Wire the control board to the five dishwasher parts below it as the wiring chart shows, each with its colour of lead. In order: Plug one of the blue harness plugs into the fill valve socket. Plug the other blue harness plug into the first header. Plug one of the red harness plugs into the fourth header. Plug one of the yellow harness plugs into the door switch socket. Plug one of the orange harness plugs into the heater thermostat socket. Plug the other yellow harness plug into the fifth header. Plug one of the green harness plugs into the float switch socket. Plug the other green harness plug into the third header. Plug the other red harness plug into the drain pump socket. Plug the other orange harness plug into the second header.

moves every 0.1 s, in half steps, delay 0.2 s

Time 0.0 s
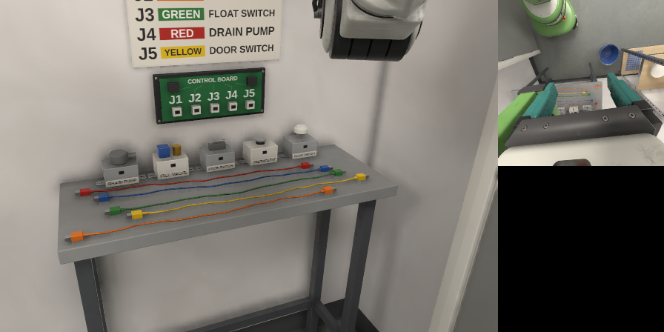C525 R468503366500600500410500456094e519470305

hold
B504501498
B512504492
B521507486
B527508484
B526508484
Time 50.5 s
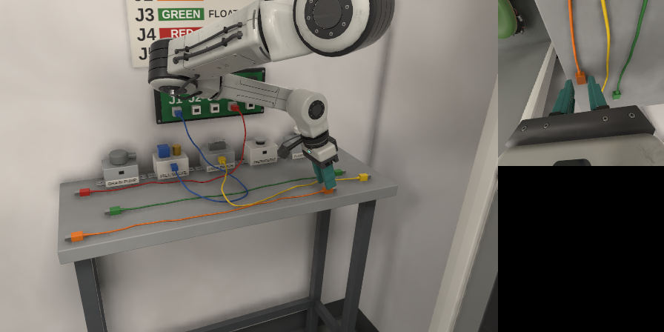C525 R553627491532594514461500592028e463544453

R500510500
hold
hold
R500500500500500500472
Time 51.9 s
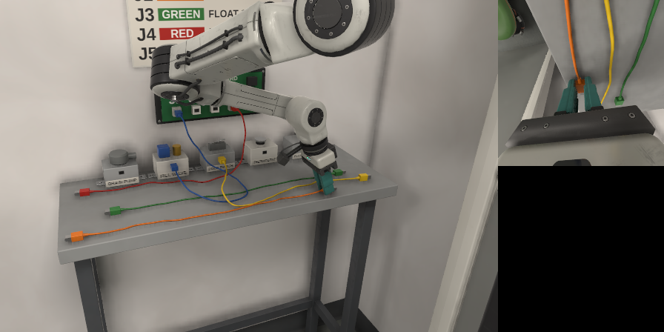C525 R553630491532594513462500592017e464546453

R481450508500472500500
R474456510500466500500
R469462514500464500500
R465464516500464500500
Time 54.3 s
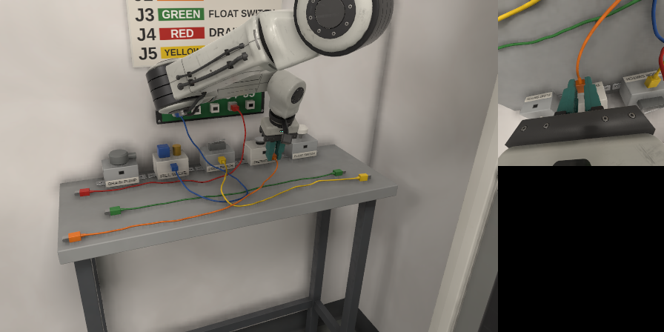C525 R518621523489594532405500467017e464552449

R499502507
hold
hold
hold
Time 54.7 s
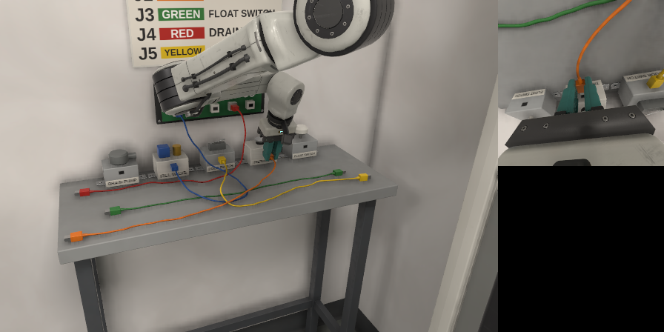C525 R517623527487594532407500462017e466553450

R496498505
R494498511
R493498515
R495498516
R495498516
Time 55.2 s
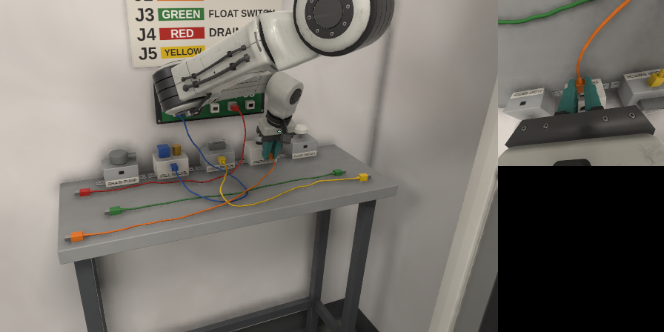C525 R516623528487594532407500463017e466553451

R494498518
R491498521
R491498521
R491498521
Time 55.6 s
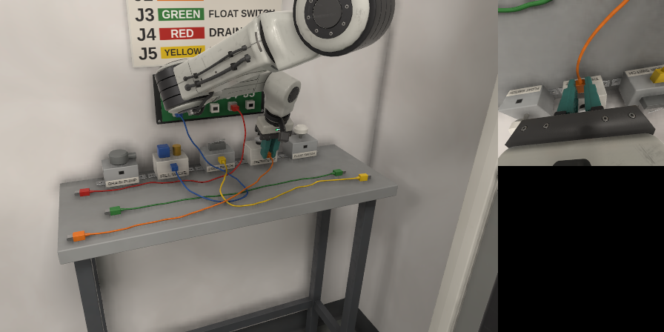C525 R515623531487594531407500462017e468552452

R494498511
R496498505
R500498497
R501498496e496494499
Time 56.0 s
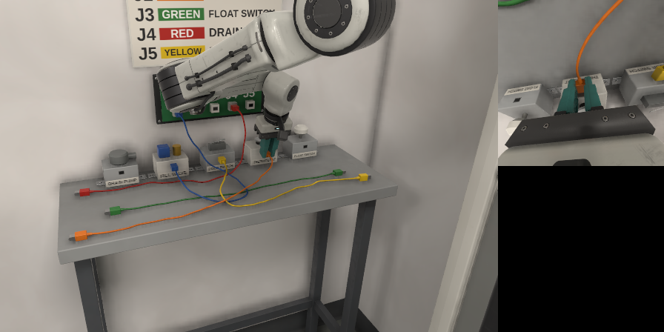C525 R515623532488594530407500463017e468552453

Re496492502
hold
hold
R501498496500500500511
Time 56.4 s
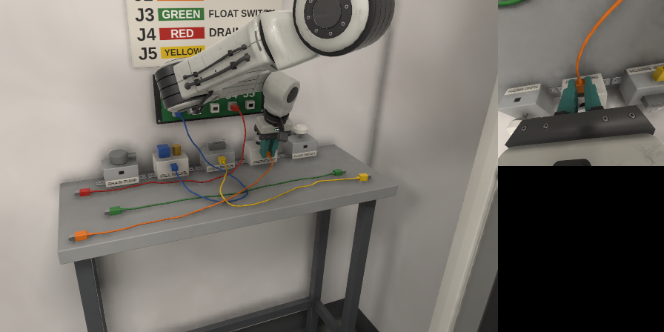C525 R515623532487594532407500463017e467552453

hold
hold
hold
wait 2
R501498498
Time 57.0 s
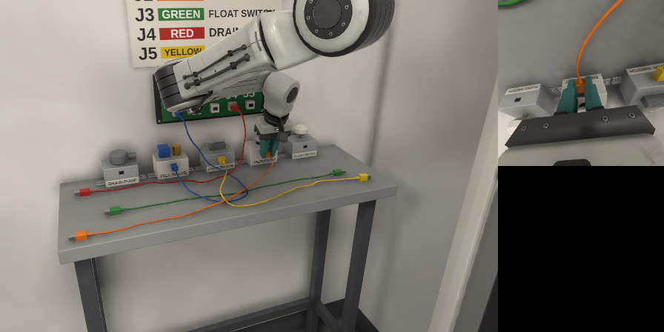C525 R515623531488594532407500463023e467552452

R502488497
R503476492499504502500
R506462482499512502500
R512452472500520500500
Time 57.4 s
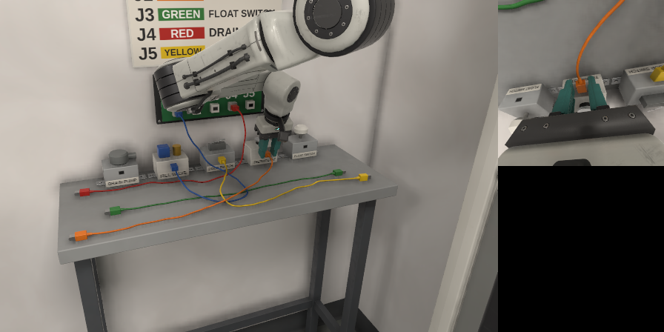C525 R515622531487594532407500463028e467551452

R516448464500528500500
R518448461498534499500
R522450456498538499500e471464479
R526454457500538500500
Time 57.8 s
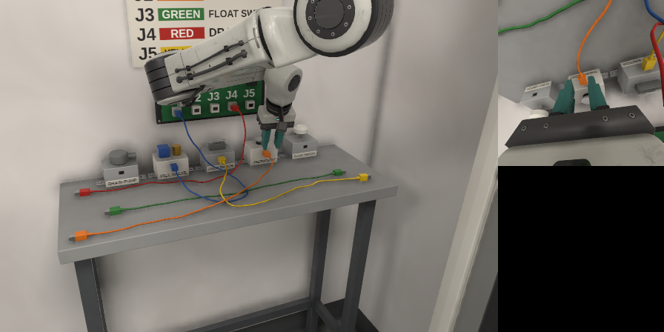C525 R517613525491594534403500476028e462547449

R537464460500538500500
R549472464500538500500
R558484472500538500500
R566494478498538499500
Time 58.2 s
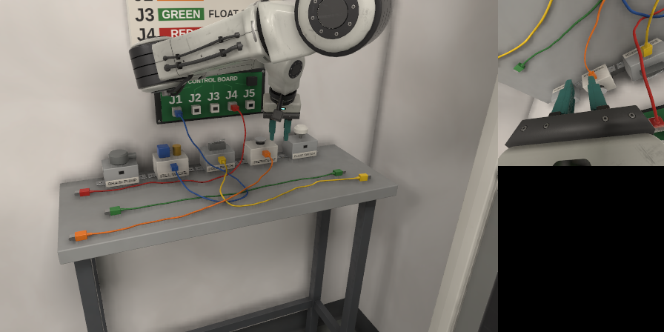C525 R523603516501594534400500504028e457540446

R570504486498538499500e519498530
R571510490500538500500e524498537
R569514493500538500500e527502537
R569516493500538500500e530504536
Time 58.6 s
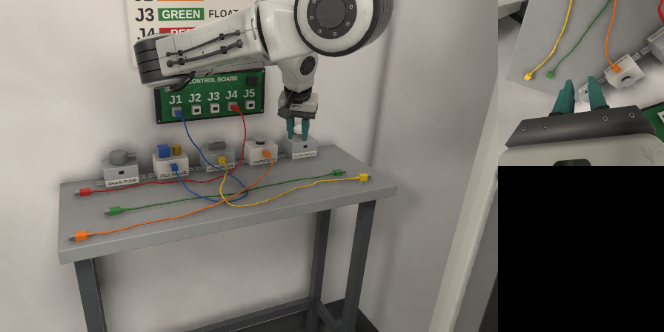C525 R536601511511594532405500532028e459539450

R569520496500538500500
R568522498500538500500
R567522499500538500500
R567520499500538500500
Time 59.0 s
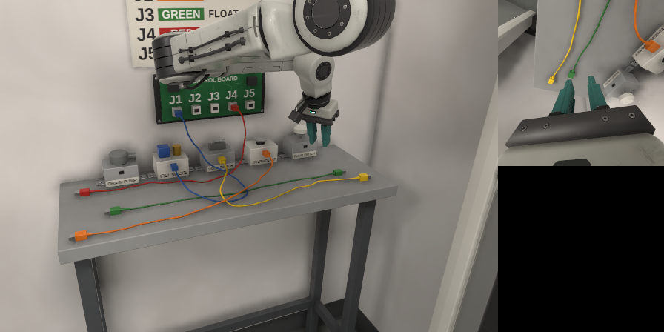C525 R551605510519594528418500558028e466540458

R567522499500538500500
R567524499500538497500
R563528501501538498500e545508533
R559530503500536500500
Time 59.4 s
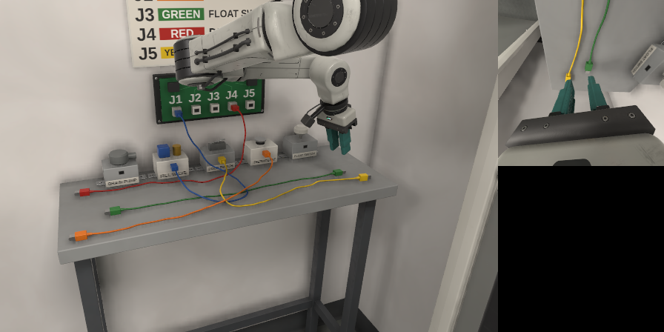C525 R566610510526594521438500579028e475543466

R551534507500532500500
R538536507500526500500
R523530506500516500500
R510520503
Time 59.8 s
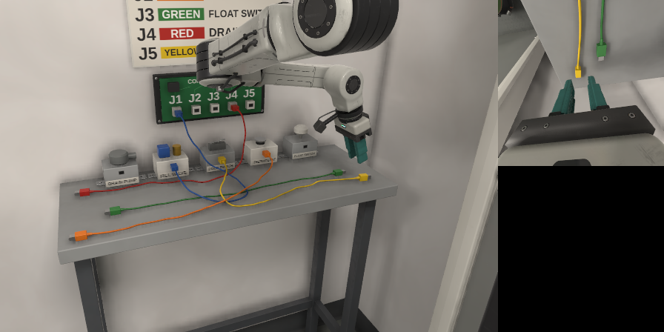C525 R579617510531594513461500592028e485545472

R503510502
R500504500501500498500
hold
hold
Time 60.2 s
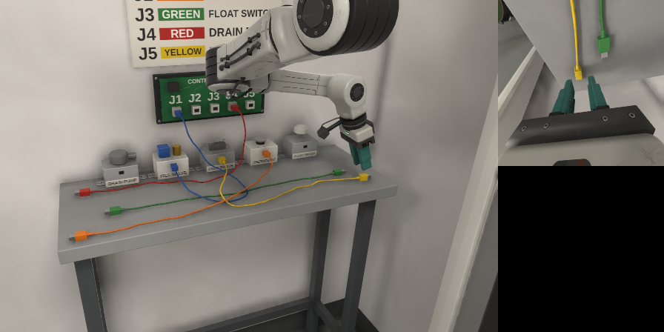C525 R582622511532594511468500595028e489548473

R504506501500506500500
R509514502500512500500
R509520502500512500500
R506524499500510500500
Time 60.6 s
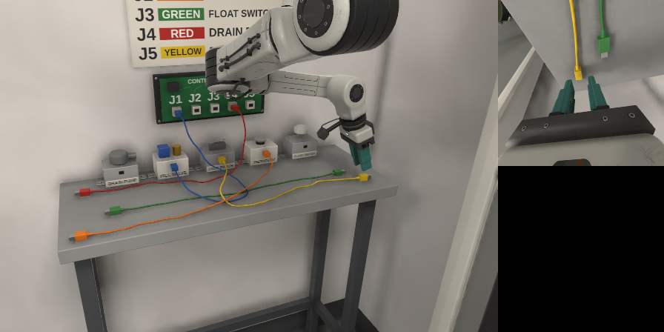C525 R582622511533594510470500595028e489549473

R503526500
R503524500500502500500
R502516501
R499508502
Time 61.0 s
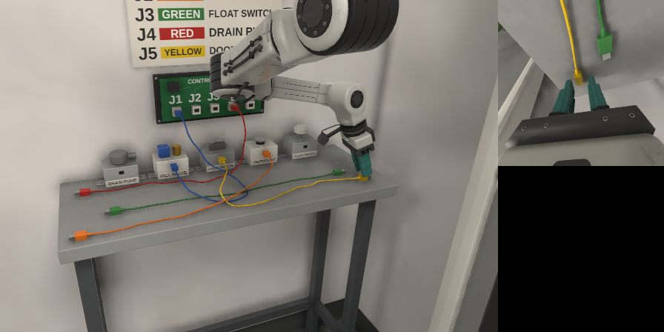C525 R583628511534594508477500597028e491551473

R496498505e501490506
R497490508e499486507
R498486509e501490506
R498488509e500496503
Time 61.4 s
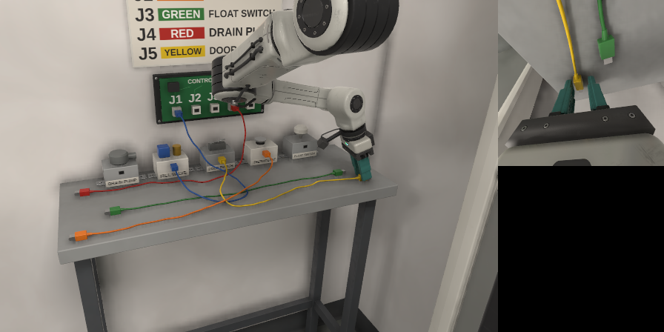C525 R583630512534594508477500597028e492552473

R499492512
R497494513
R496496515
R496498515
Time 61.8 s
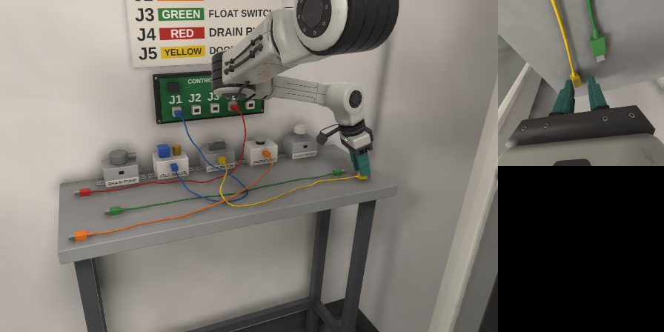C525 R583627514533594508477500597028e492550474

R495490503500492500500
R493480492500484500500
R491474488502480501500
R491476488502480501500
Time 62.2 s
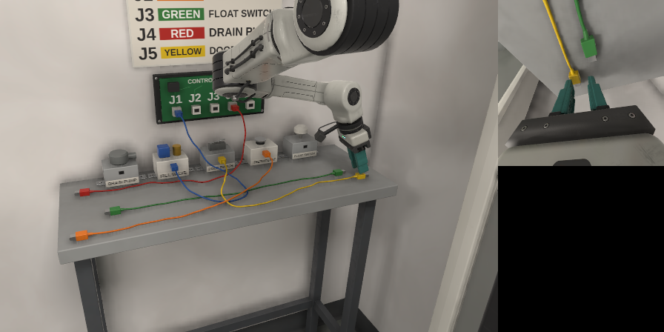C525 R582626517533594508475500597028e492550474

R496484492500488500500
hold
hold
hold
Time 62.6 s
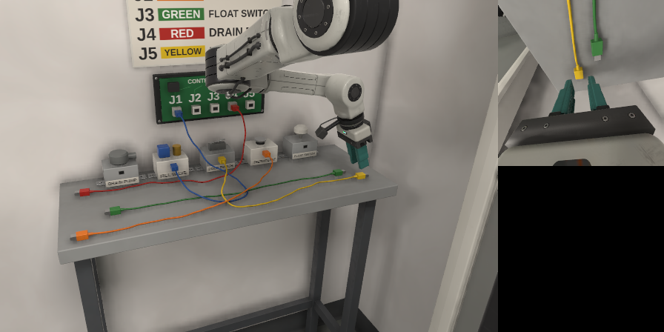C525 R580622514532594513463500593028e489548473

R502510497500504500500
R504520495500508500500
R502526497500510500500
R501530498500508500500
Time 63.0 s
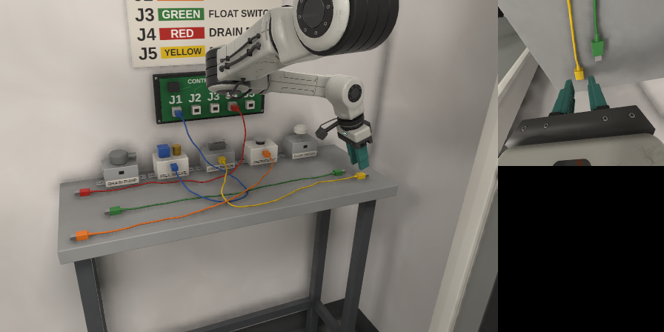C525 R581623514532594512464500593028e489548473

R501530498e508510499
R501526498
R501516498
R501510498
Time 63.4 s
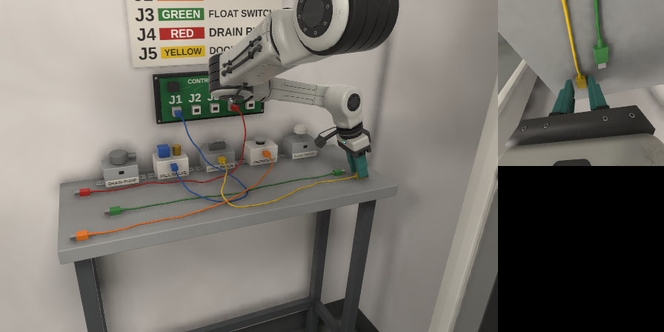C525 R581629514532594511469500595028e490551472

R500504500
hold
hold
R500500500500500500472
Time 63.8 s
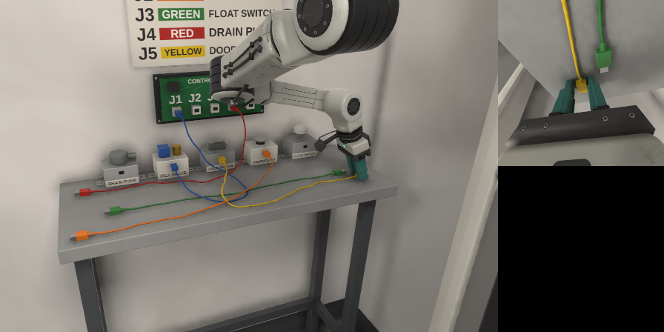C525 R581631514533594511469500595028e491553472

hold
hold
hold
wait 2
R500494500
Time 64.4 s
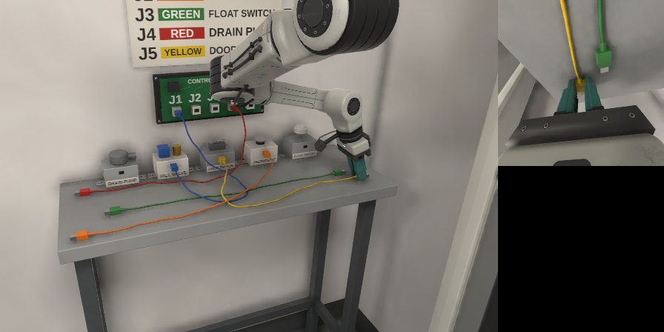C525 R581631513533594511469500595017e491553472

R497482500500498500500
R494464498500492500500
R488446496500484500500
R477434490500474500500e467464497
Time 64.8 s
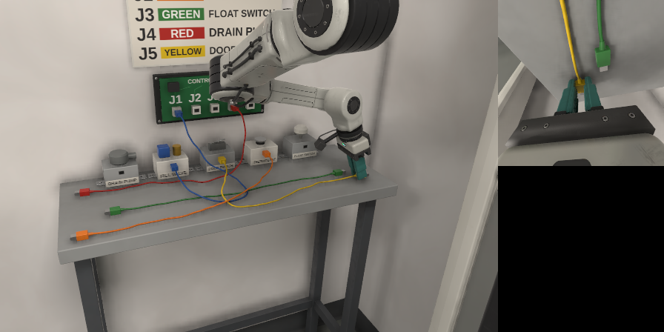C525 R581630514532594511468500595017e491552472

R467430484500466500500e459462491
R459434481500464500500e454466484
R452438480497462500500
R448440482497462500500
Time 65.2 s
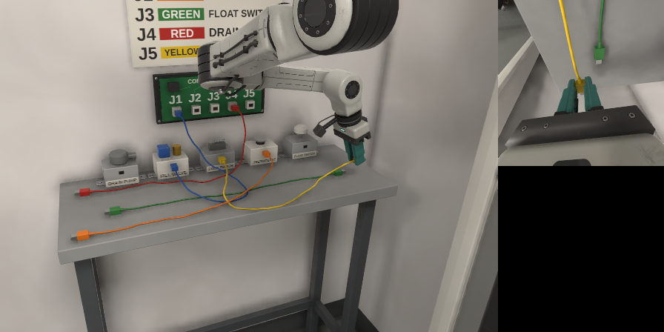C525 R576617512530594517451500587017e484545471

R444444487500462500500
R437448493500460500500
R431452497499460502500e458476469
R430456501499462502500e460472471
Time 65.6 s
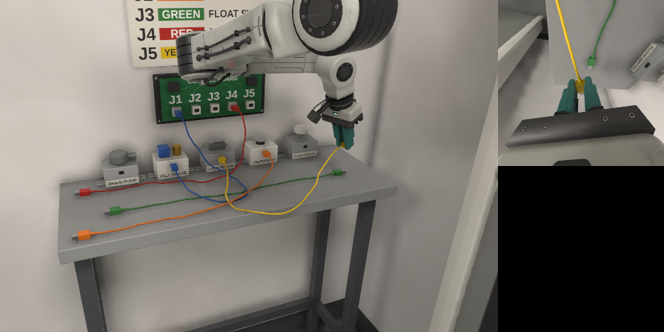C525 R565604508524594525429500570017e474540466

R429462505500462500500e462476467
R427464509500462500500e463478466
R423466510500462500500
R423470513500460500500
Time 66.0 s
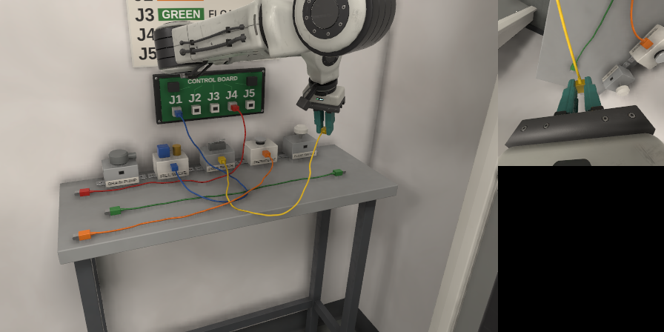C525 R550594508516594530411500546017e464535459

R422472518500460500500
R423476523499462502500
R425480527499462502500e482480481
R429488535500460500500
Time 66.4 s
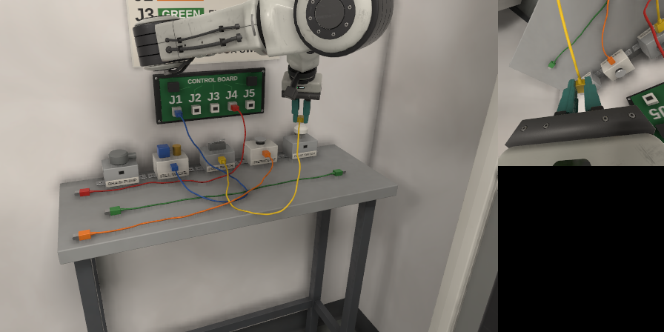C525 R533588512507594534402501519017e457531451

R432494544502460501500
R438504550502462501500
R444510555500464500500
R454514555500468500500e514502521
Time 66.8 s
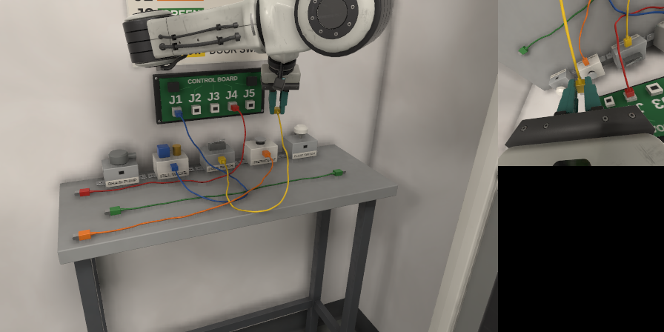C525 R518585519497594534401500489017e455529448

R464514548502474501500
R474510536502484501500
R487506523500492500500
R493502512
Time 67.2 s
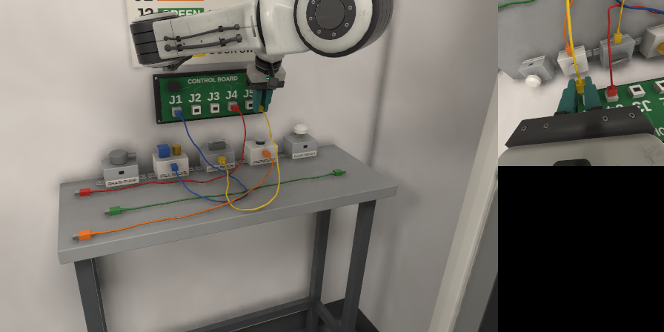C525 R507588531488594532406500466017e458530452

hold
hold
hold
R498498506
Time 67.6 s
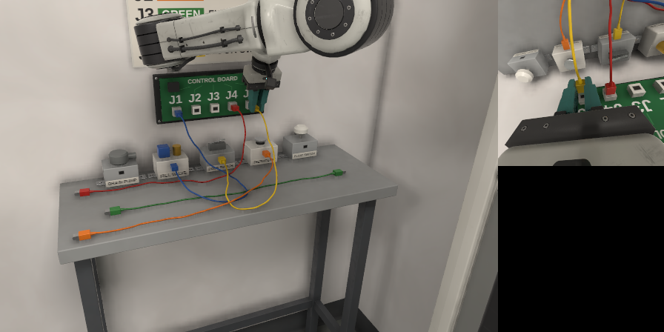C525 R505589534487594531407500463017e459531453

R496498512502500501500
R496498515
R495498516
R492498517
R494498518
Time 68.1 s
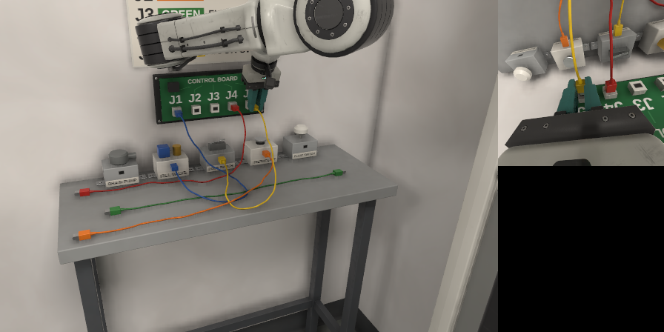C525 R505589536487594532407500463017e459531454

R492498519
R491498521
R492498519
R496498512
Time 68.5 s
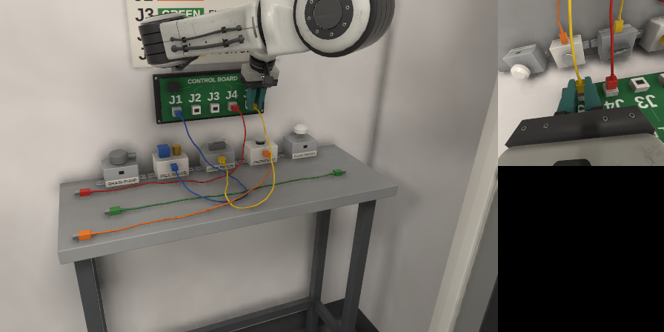C525 R504589539487594531407500463017e461531455

R499498504
R500498497e493496492
R501498496e495492496
hold
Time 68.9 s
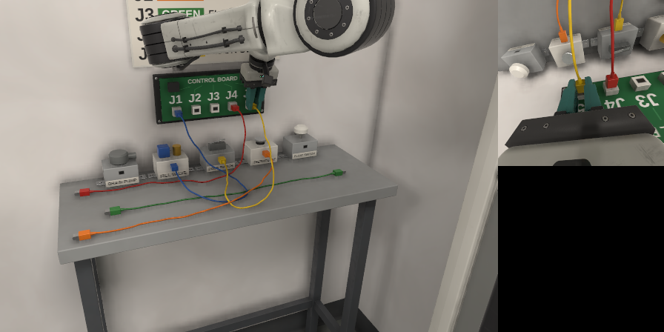C525 R504589539487594531407499463017e461531456

hold
hold
R501498496500500500511
hold
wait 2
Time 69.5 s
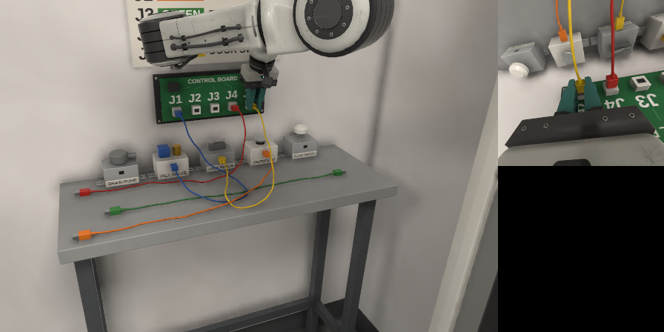C525 R504589539487594532407500463017e460530455

R500498500
hold
R502494497
R505486494500502500500
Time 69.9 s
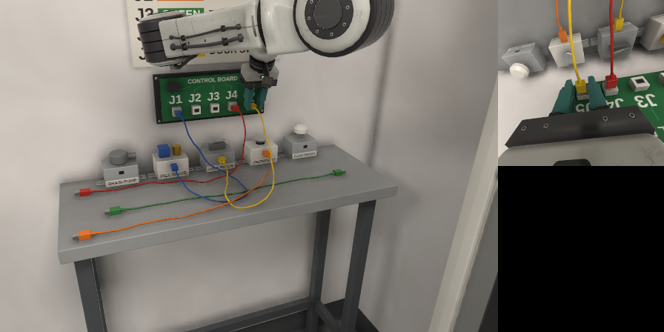C525 R504588539487594532407500463028e460530455

R514476486500508500500
R529468477500516500500
R543472468500526500500
R556482465500534500500
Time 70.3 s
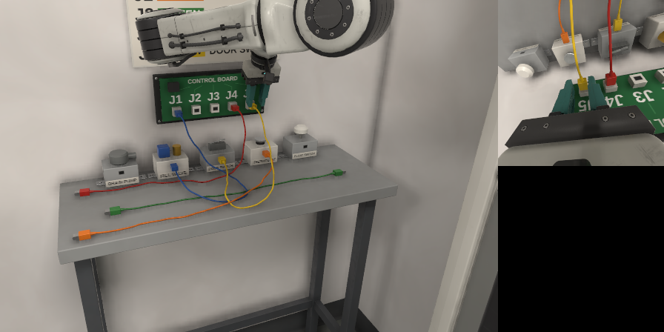C525 R506585536488594533406500467028e459529455

R563492463498538499500
R565498462498538499500e500498500
R565502462500538500500e505494507
R569506465500540500500
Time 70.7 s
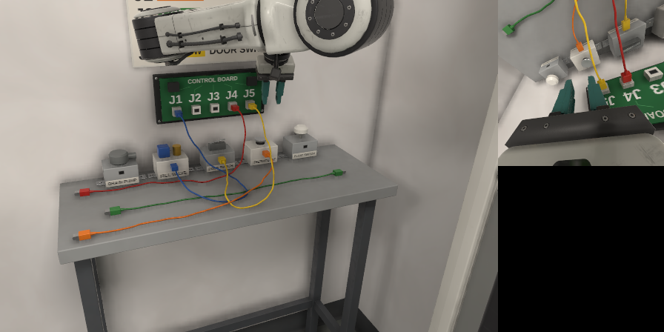C525 R518582529497594535400500491028e458528453

R569510468500540500500
R568516472500540500500
R567522476500540500500
R566530481498538499500
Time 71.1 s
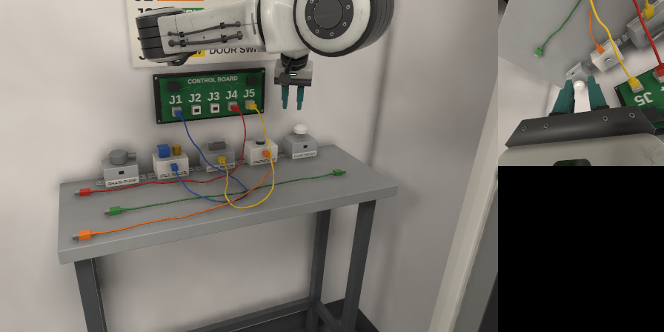C525 R532583521507594534402500521028e459528455

R564536487498538499500
R562540493500538500500e527520524
R559546496500540500500e529518525
R555550498500540500500
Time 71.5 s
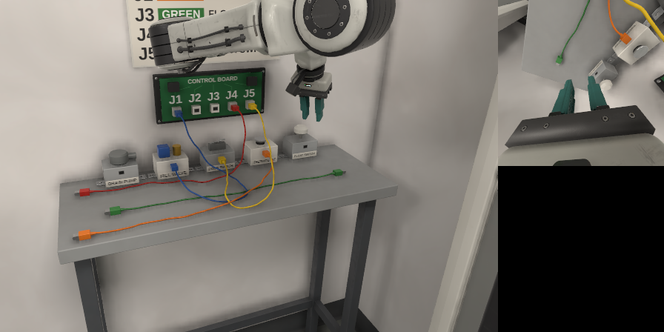C525 R546590518516594530412500548028e464533459

R548554500500538500500
R544556502500538500500
R539562503500540500500
R530564504500540500500
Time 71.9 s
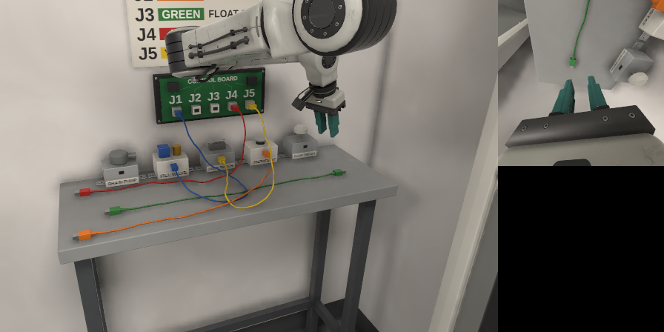C525 R558602517524594524430500571028e470538464

R523564503500536500500e524526509
R518560504501530498500
R513550503501520498500
R507534501500512500500
